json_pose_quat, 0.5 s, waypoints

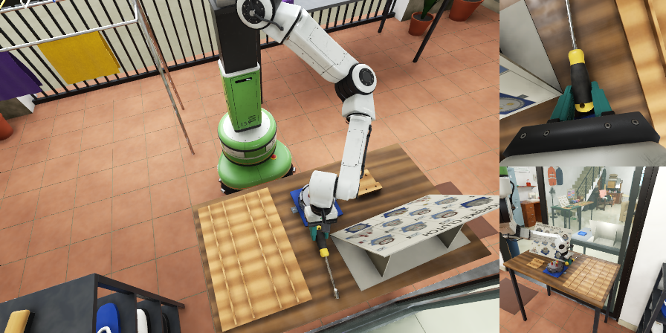R 845 31 16, 36 -6 -93, -15 -99 1, 33. Base. Camera 1072 -222 884, -55 10 -83, 28 96 -7
{"arm": {"position": [0.845, 0.031, 0.016], "rotation": [0.017, 0.980, -0.073, 0.186], "gripper": 0.033}, "base": [0.000, 0.000, 0.000]}

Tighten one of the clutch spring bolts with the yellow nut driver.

{"arm": {"position": [0.841, 0.013, 0.072], "rotation": [0.004, 0.998, -0.035, 0.052], "gripper": 0.031}}
